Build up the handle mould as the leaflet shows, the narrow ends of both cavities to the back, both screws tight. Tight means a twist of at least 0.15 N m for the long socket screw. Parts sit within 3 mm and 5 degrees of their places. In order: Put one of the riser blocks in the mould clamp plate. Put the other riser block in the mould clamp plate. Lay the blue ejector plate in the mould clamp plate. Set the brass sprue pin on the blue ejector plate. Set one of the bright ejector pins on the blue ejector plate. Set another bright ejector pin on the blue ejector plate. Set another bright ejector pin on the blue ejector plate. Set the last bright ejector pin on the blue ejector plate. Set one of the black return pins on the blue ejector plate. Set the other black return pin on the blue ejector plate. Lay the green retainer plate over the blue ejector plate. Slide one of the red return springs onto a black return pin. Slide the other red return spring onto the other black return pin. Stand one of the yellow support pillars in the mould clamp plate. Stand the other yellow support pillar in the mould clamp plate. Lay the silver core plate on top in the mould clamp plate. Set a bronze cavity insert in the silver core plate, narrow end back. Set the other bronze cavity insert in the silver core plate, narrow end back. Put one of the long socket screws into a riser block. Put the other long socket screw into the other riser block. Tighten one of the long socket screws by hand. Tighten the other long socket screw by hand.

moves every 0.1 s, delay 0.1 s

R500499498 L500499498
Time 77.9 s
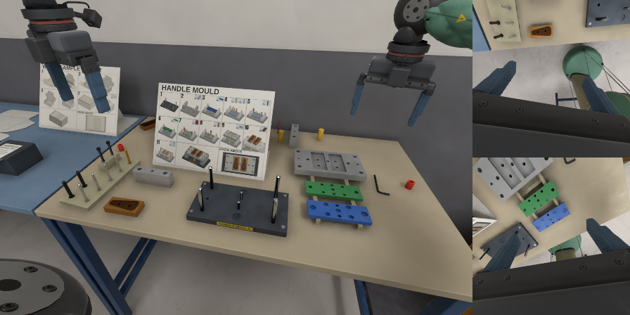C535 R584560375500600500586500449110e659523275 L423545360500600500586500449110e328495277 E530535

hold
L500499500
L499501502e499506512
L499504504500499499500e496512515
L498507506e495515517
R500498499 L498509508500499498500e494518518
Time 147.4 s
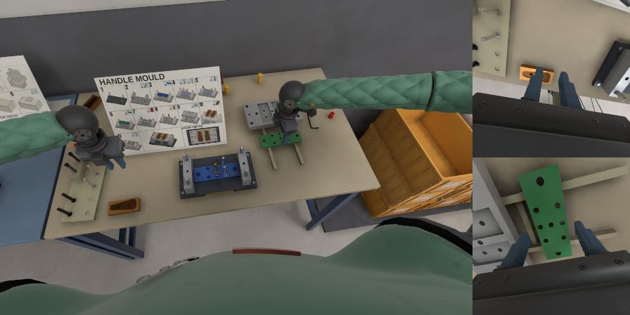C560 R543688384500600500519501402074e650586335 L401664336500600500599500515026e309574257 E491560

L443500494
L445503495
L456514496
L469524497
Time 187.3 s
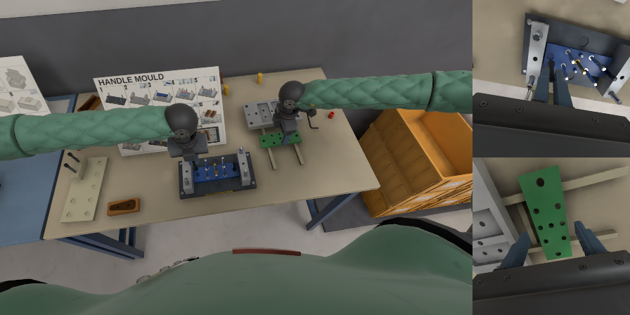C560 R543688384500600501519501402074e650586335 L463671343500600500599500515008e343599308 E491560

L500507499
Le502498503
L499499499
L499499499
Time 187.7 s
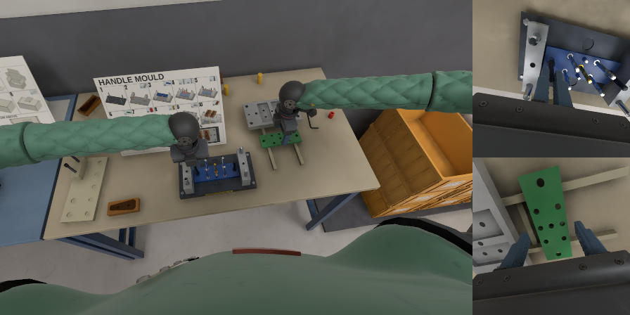C560 R543689384500600500519500402074e650586335 L463677343500600501599500515008e344601308 E491560

hold
hold
L498499499
L497499499
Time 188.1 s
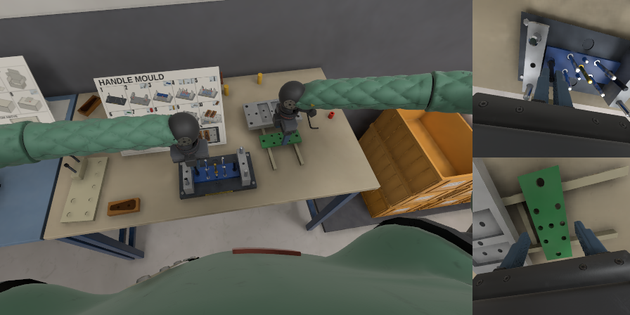C560 R543689384500600500519500402074e650586335 L463677343500600501599500515008e344601308 E491560

hold
hold
hold
R500503499 L500504499
R500508499 L501508498
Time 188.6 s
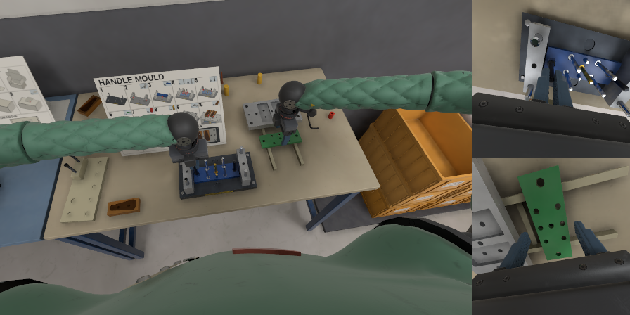C560 R543689384500600500519501402074e650586335 L462678343500600501599500515008e343601307 E491560

R500512499 L500509498
R500513498 L500507499
R499510498 L499504499
R499506498499500499500
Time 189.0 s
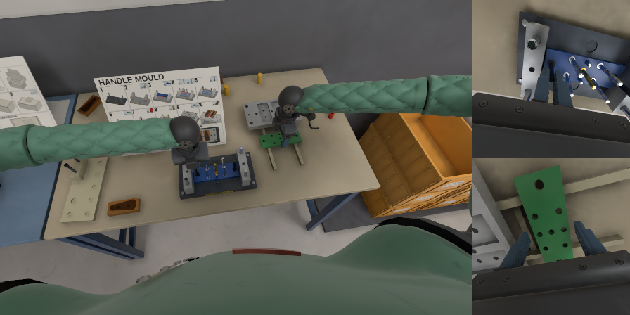C560 R543694384500600500519500402074e649588335 L463682343500600500599500515008e344603307 E491560

L499499498
R499499499500500500500
hold
hold
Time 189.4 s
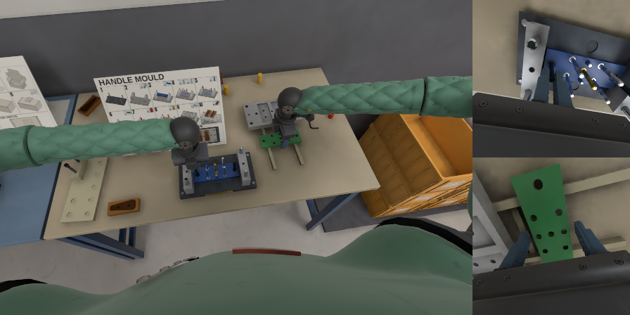C560 R543695384500600500519500402074e648589335 L463682343500600501599500515008e344603307 E491560

hold
hold
R500499499
hold
R500498499
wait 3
R499499498500500500460 L499499499500500500515
R499499498500500500460
R499498499500500500460
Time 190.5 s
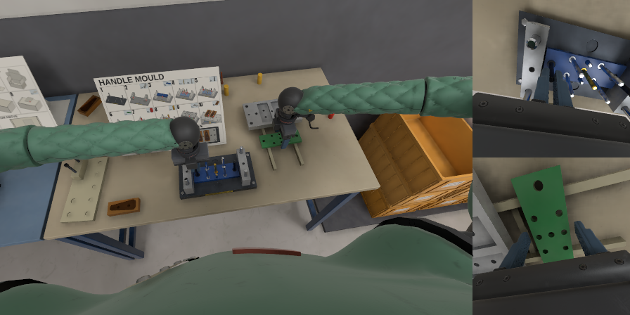C560 R543695384500600500519500402074e648589335 L463682343500600500599500515008e344603307 E491560

R500498499500500500460
R500498499500500500490
R499498499500500500490
R499498499500500500490
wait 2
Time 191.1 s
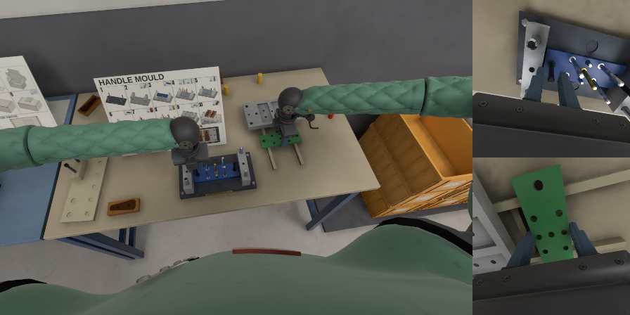C560 R543696384500600500519500402058e648589335 L463682343500600500599500515023e344603307 E491560

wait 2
R499488499 L500489499
R499476498 L498477499
R497460498e503484504 L492463501500502500500e492480504
R494450495e503481505 L482458503500505500500e485472500
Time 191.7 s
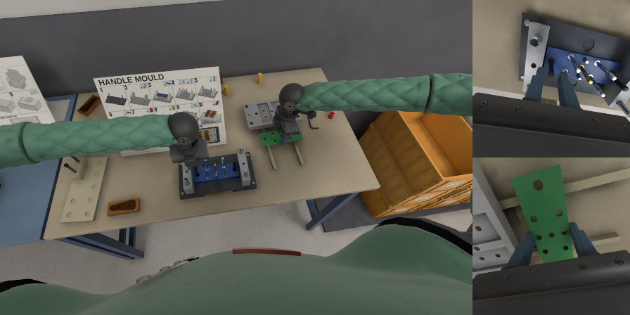C560 R543689383500600499519499402058e649587334 L462676343500600500599500514023e344601307 E491560

R484448490e498484509 L467466507500509500500e476469489
R472454483500501499500 L453480511500512500515e471471479
R460468476 L445492513500514500500e470474473
R455482472 L444498514500515500500
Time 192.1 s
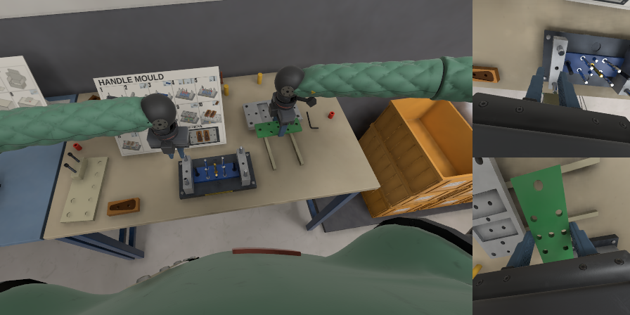C560 R535670379500600500518500402058e649580337 L447664347500600501600500501023e333589302 E491560

R451490470 L443499515500516500500
R452493470500501500500 L444499515500515500500
R452494469e461514525 L444499514500515500500
R452494470e460514524 L445498513500515501500
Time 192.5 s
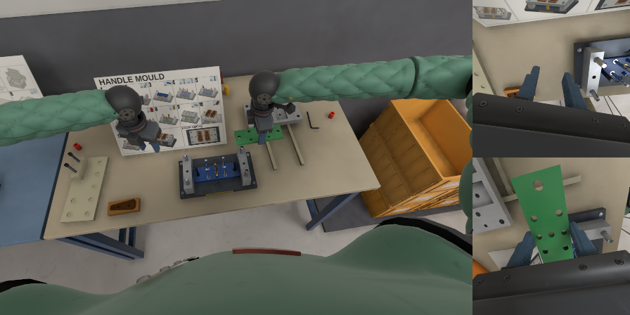C560 R516666367501600500517500401058e639584346 L425664354500600500598500478038e322580288 E491560

R451493469500500501500e457515523 L444498514500516501500
R453494469e456516521 L446499514500516500500
R454495470500501500500e454516520 L446499514500515500500
R455498471e453517518 L446498514500515501500
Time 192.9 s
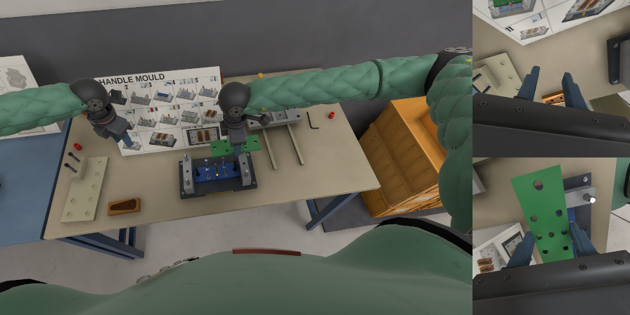C560 R496665355500600500517500401058e622590355 L401664360501600500590500456038e315573276 E491560

R463507476e459518512 L446498514500515501500
R474518482500500501500e470519505 L447498514500515500500
R488519490 L447498514500515500500
R497515496 L447497514501515501500
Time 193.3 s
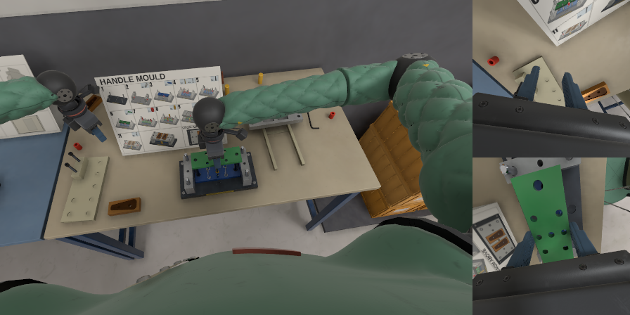C560 R482670346501600500516500401058e607598360 L379664367501600500578499438038e312568268 E491560

R501507498 L446498514501515501500e498494496
R501501499 L446498514500516501500
L445501514500516500500
L447507513500515500500
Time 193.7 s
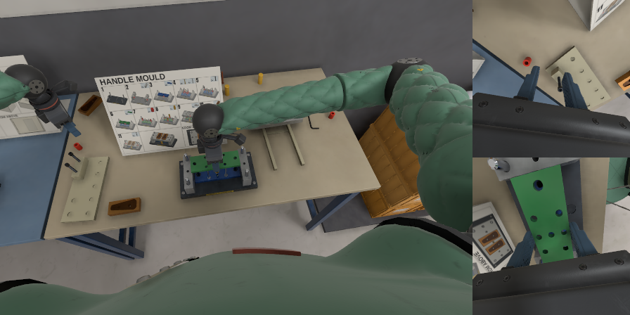C560 R481673346500600500516500401058e605600360 L355664373500600500562500422038e309565263 E491560

L458522510501511501500
L473536507501508501500e507514517
L489544503e509517521
L497543501
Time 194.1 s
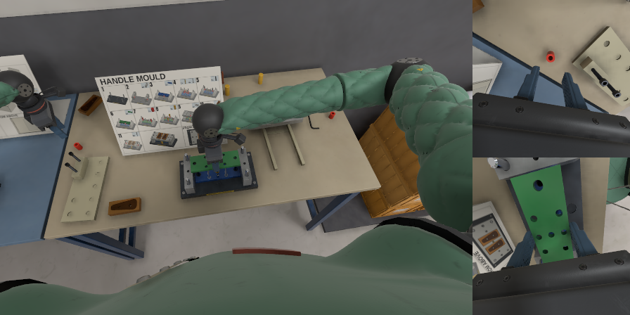C560 R481673346500600500516500401058e606600360 L340676377501600500550500413038e311567264 E491560

L502532499
L501520498
L501508498
hold
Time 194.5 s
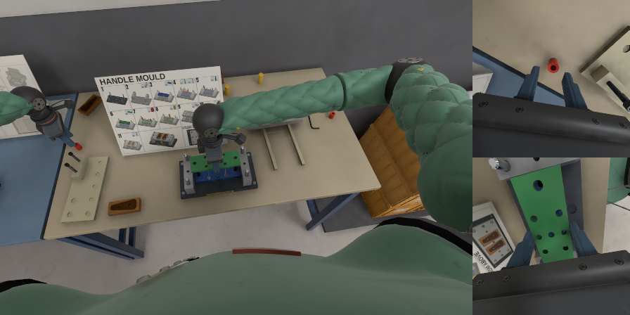C560 R481673346500600500516500401058e605600359 L339688377500600500550500413038e312572267 E491560

hold
hold
hold
hold
R502499499 L503498499
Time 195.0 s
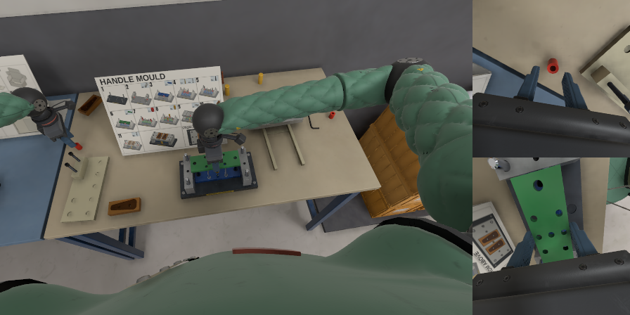C560 R481673346500600500516500401058e605600360 L339689377500600500550500413038e313573268 E491560

R503499499 L503497499
L503497499
R502498499
hold
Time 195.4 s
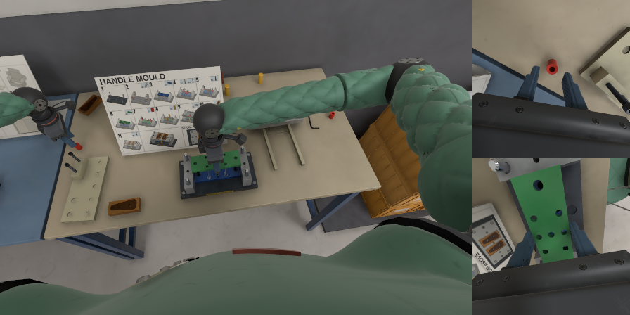C560 R482673346500600500516500401058e606600359 L340688377500600500550500413038e313573268 E491560

hold
R501502500 L501504499
R501507500 L501511499
R501511499 L501517499
R501512499 L501518499499500500500
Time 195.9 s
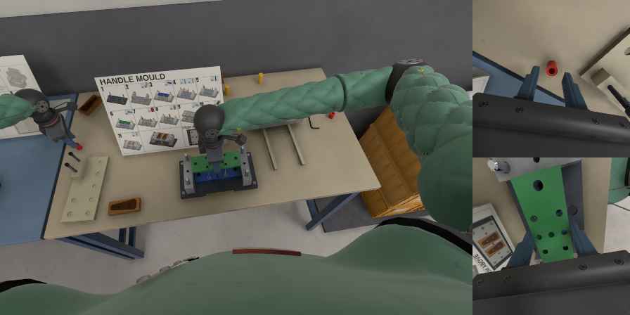C560 R482675346500600500516500401058e606601359 L340691377500600500550500413038e313574269 E491560

R501518498 L501515498
R501524499 L501508499
R501527499 L502503498
R501523499
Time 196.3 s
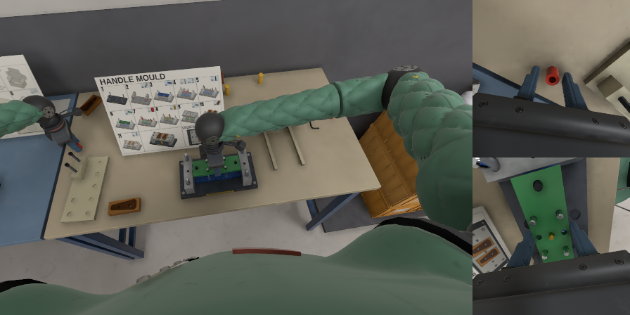C560 R482683346500600500516500401058e605605357 L340698377500600499550499413038e315577270 E491560

R501518499
R501511500
hold
hold
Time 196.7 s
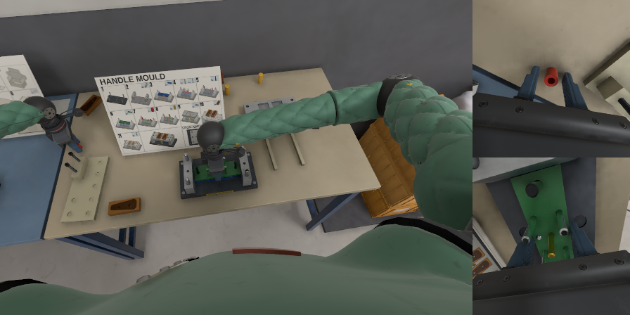C560 R482692346500600500516500401058e604609356 L340698377500600499550499413038e315577271 E491560

hold
R501499499500501500512 L501498499500500500462
hold
hold
hold
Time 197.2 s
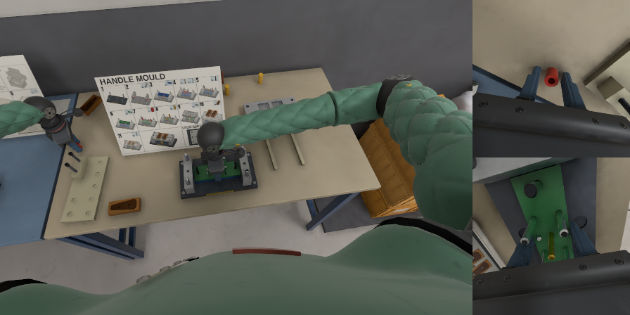C560 R482692346500600500515500401062e604609355 L340698377500600499550499413024e315577271 E491560

hold
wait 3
R501488499 L501488499e502498507
R501476499 L501476499e499491503
R502459500 L501459500
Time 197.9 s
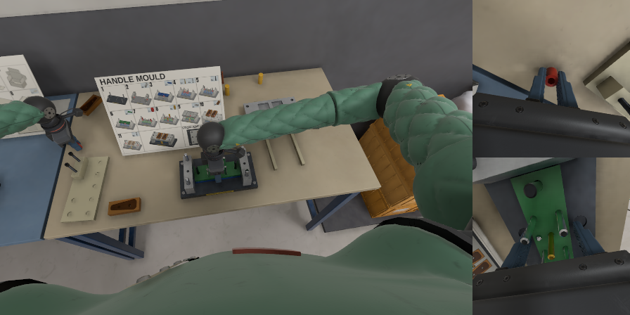C560 R482691346500600500515500401070e604609356 L340697377500600499550499413018e314577270 E491560

R504448500e503475512 L503448499
R511447505 L511444496500501500500
R521454511 L522448493500502500500
R536472519 L536461490500503500500
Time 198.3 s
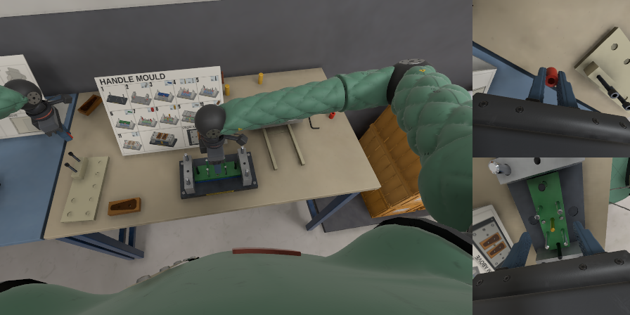C560 R483672347500600500515500401070e608599359 L342678376500600500549500413018e311569265 E491560

R547488525500500500468 L547474488500504500500e501494506
R551498529 L553486486499504500500
R553500530 L556492485499505500500
R551502529 L555497484500505500500
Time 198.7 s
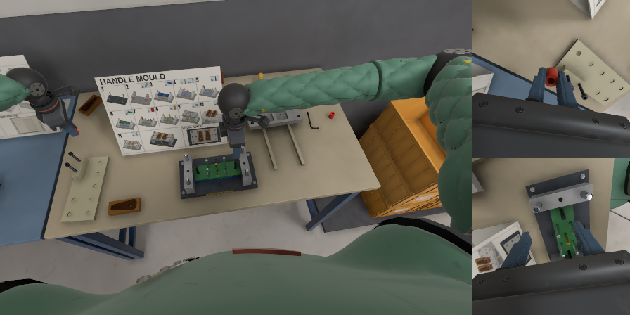C560 R500665357500600500515500401070e625590354 L359666372500600500545500411018e310565264 E491560

R550501529e535483481 L554497484500505500500
R550501528e532483481 L554497484500504500500
R552501528e532484479 L556497484500504500500e510507525
R552501529 L556496484500505499500e511508526
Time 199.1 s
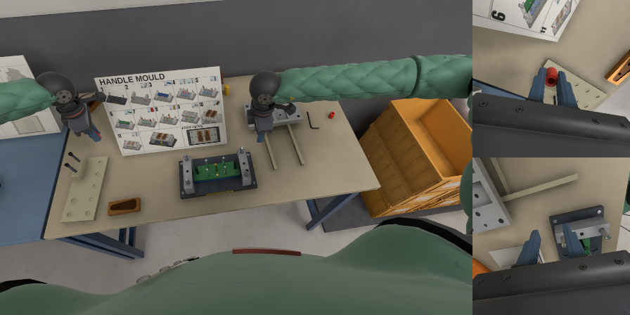C560 R521666369500600500515500401038e642583344 L381666366499600500539500408018e311568269 E491560

R553501529 L557496484499505499500e513509529
R552501528 L555496484499505500500e514510530
R552501529 L555496485500505500500e516511532
R552501529 L556496485500504500500e518512534
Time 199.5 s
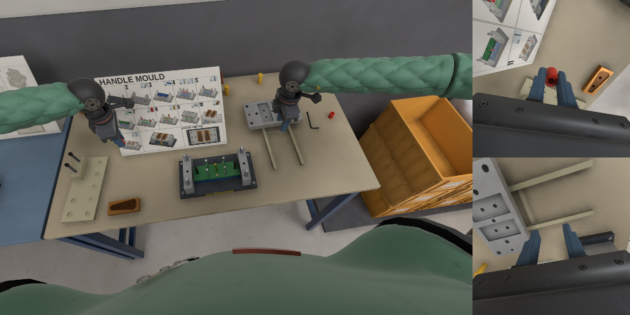C560 R542667381500600500515500401038e654577334 L404665359500600499532500405018e315570278 E491560

R550501528 L554497484500504500500e520513534
R550501529 L555497483500505500500e522515535
R551501529 L555497484500505500500e525516537
R551500528 L555496484500505499500e529514539
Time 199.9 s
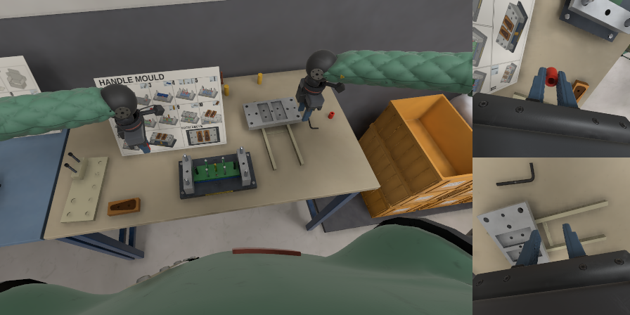C560 R563668394500600500515500401038e662572326 L427664353499600500526500403018e322575291 E491560

R550500528 L554496484500505499500e530513538
R549501528 L553498484500504500500e532515538
R549504528 L552502485500504500500e535519537
R545512526 L541513488500504499500e531520528
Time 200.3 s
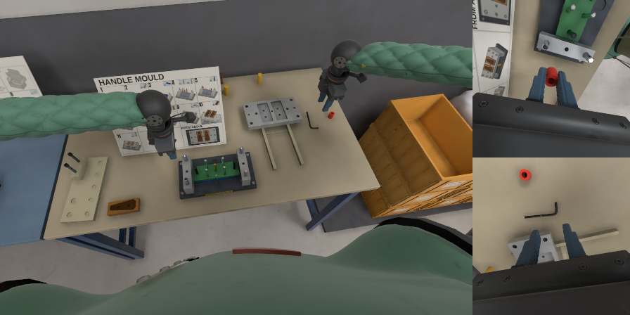C560 R585669406500600500515500401038e667569320 L450663347499600500519500402018e333581306 E491560

R540523522 L528523491
R528533516 L513523494500501499500
R516539509 L504518496
R505532503 L499509498
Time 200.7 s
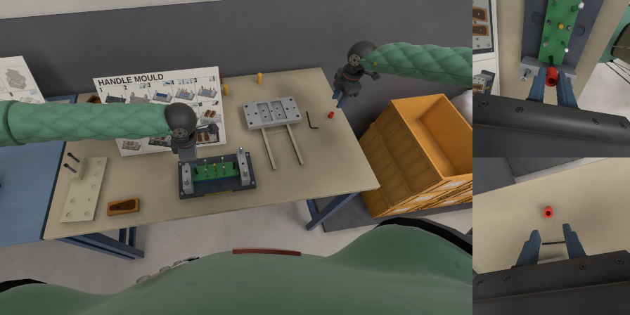C560 R601678416500600499515500401038e666571319 L462670343500600499516499401018e342589313 E491560

R501520499
R500508498
hold
hold
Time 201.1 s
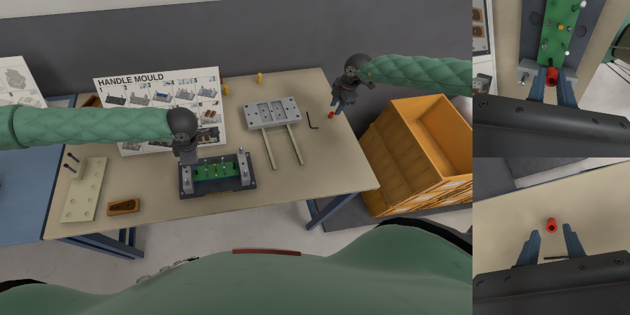C560 R603689417500600500515500401038e664575321 L463673343500600499516499401018e343590313 E491560

hold
hold
hold
R498498499
R496497499 L497500499
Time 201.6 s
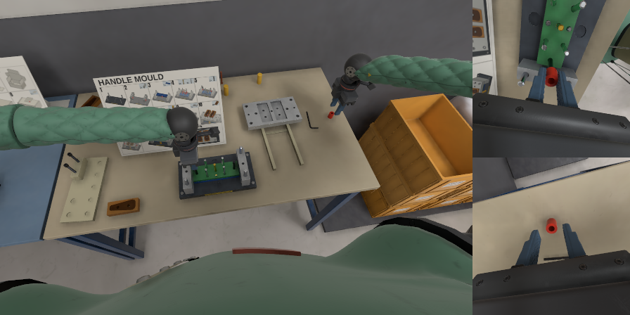C560 R603689417500600500515500401038e664575321 L463673343500600499516499401018e343590313 E491560

hold
hold
hold
R499504498 L500503499
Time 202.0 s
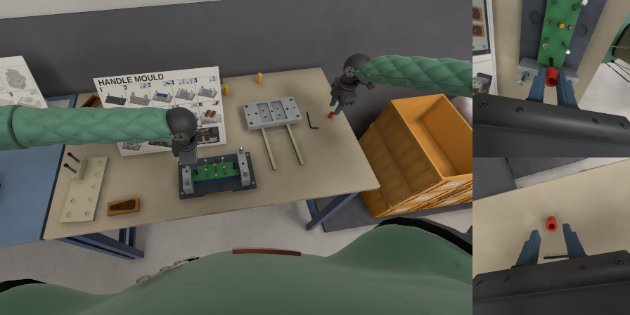C560 R602689417500600500515500401038e664576321 L462673343500600500516499401018e343590313 E491560

R499511498 L500508499
R499517498 L500513499
R500519499 L500517499
R500514499 L499523499
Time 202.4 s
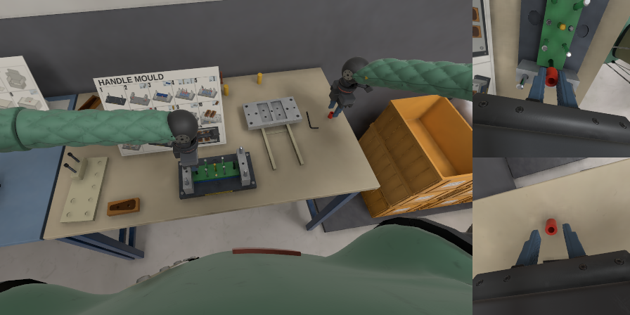C560 R602693417500600500515500401038e663578322 L462676343500600499516499401018e343592313 E491560

R499508499 L499525499
R499502498 L499520498e507508503
L499513498e506505503
L499505499
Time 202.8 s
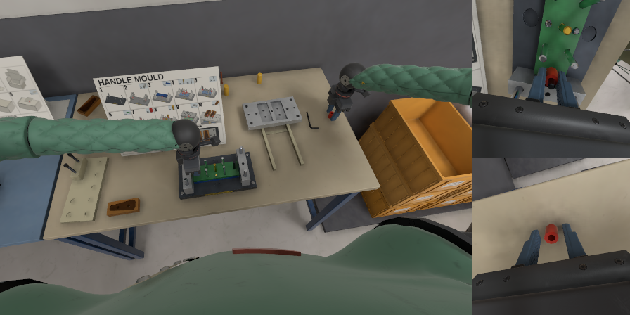C560 R602698417500600500515500401038e662580323 L463686343500600499516499401018e345596312 E491560

R499498499
hold
hold
hold
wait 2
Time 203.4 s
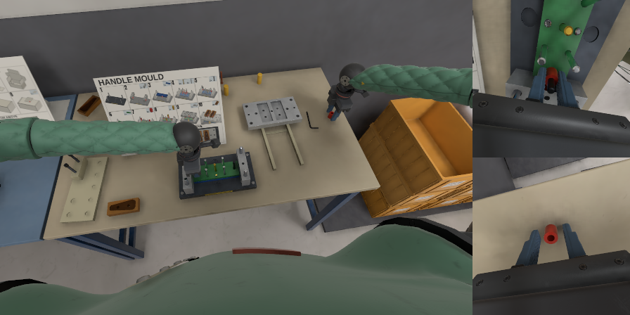C560 R602698417500600500515500401038e661580323 L462688343500600499516499401018e345597312 E491560

R500498499
hold
hold
hold
R500498499500500500462 L499499499500500500513
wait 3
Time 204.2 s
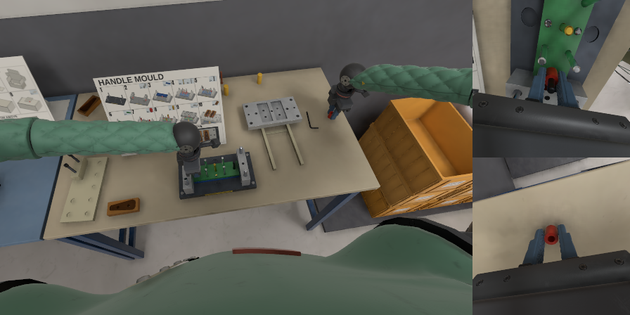C560 R603698417500600500515500401023e662580323 L462688343500600499516499401019e345597312 E491560

hold
hold
Le505494508
Le506484515
Le508476520
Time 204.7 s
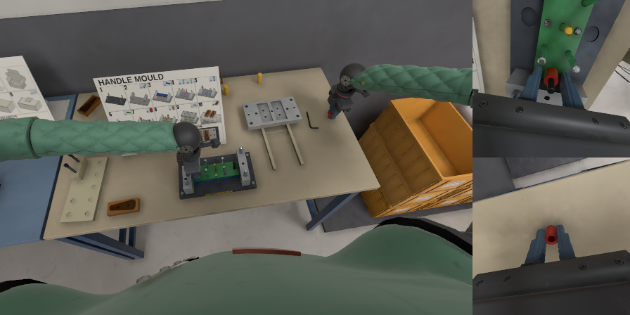C560 R603698417500600500515500401019e662580323 L462688343500600499516499401031e345596313 E491560

R499498499 Le509472522
Le511472522
Le511472521
Le513472521
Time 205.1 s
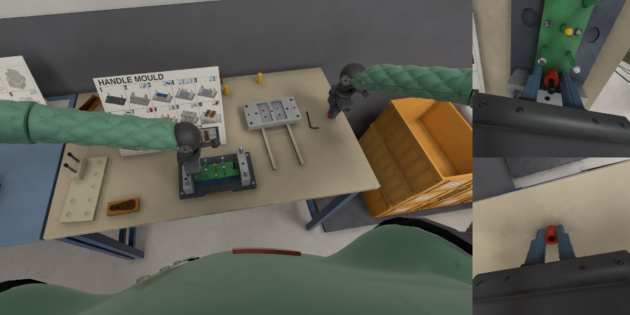C560 R603698417500600500515500401019e662580323 L462688343500600500516500401031e348585320 E491560

Le513473520
R499498498 Le516472521
Le518470522
Le517474519
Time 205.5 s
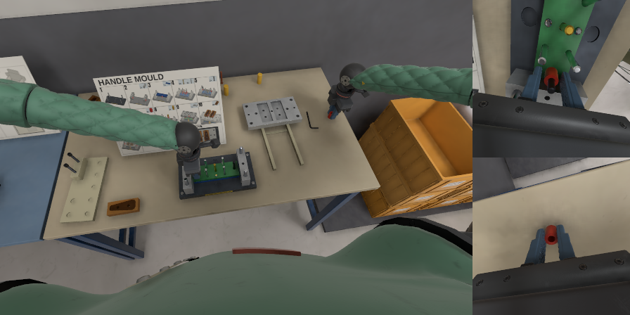C560 R603698417500600500515500401019e662580323 L462688343500600500516500401031e352573328 E491560

hold
hold
hold
L499489498
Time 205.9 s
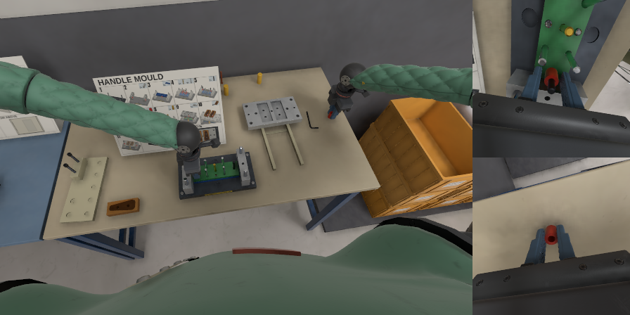C560 R602698416500600500515500401019e661580322 L462688343500600499516499401031e355566332 E491560

L499476499
L500459501e497474501
R500496499 L503449504e500467503
R500487499e496496507 L512450514500502500500
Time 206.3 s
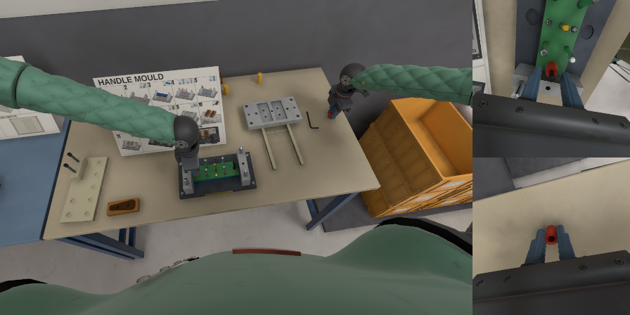C560 R603698416500600500515500401019e662580322 L462679343500600499516499401031e354560331 E491560

R500476499e500492503 L519460525500503500500
R498459499e504488499 L527470536500504500500
R497449497e506483498 L531483541500504501508
R489445492e507483496 L533488544500505500500
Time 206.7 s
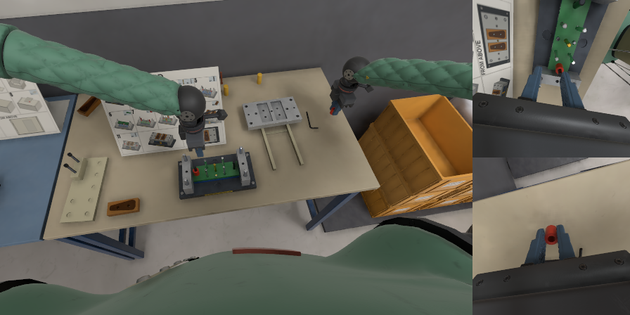C560 R603689417500600500515500401019e664575321 L470662353500600500512500401031e359548336 E491560

R478448485e503487500 L533488545500505500500
R465464477 L531488544501504500500
R456478471 L532488544501504500500
R451490467 L533489545501505499500
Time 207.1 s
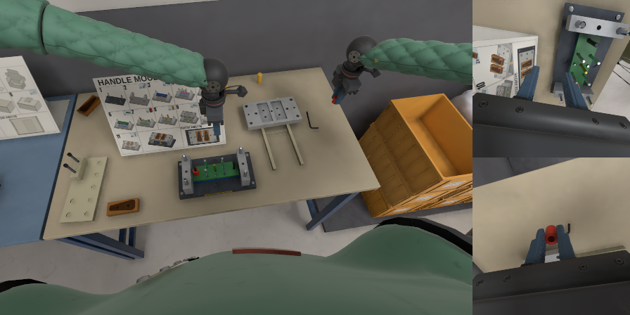C560 R594669411500600500515500401019e667568317 L484657372499600499505499400039e373546345 E491560

R451496467 L534489544501505499500e541504519
R449498466 L534489545501505500500
R449499467e484509519 L533488546501504500500
R450499467e482509521 L528491547500505500500
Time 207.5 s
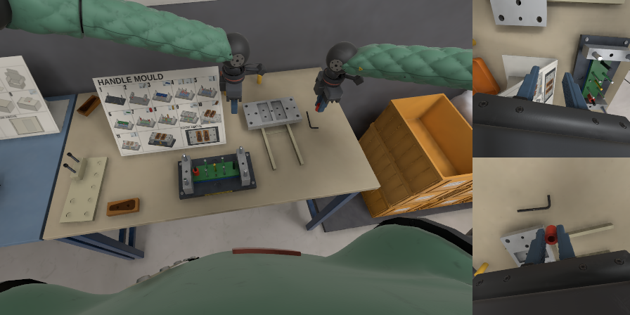C560 R574667398500600500515500401019e665570320 L498653391499600500498500400039e389546352 E491560

R450498467 L522495549501505500500
R449498466 L512501553501506499500e537519510
R449498467 L501506554501506499500e532520507
R450498467 L487513551501506500500e524524504
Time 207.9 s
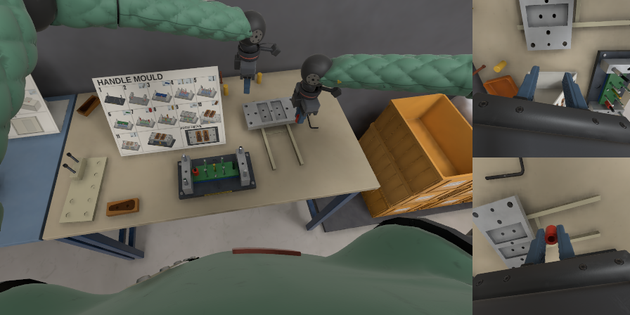C560 R553667384500600500515500401019e659573327 L508651413499600499491499400039e403549356 E491560

R450498467 L477518548501505500500e519526502
R450500466 L470523543501505500500e515531501
R450498466500499500500 L467523541502505500500e514529500
R451498466 L465526538502505500500e517531501
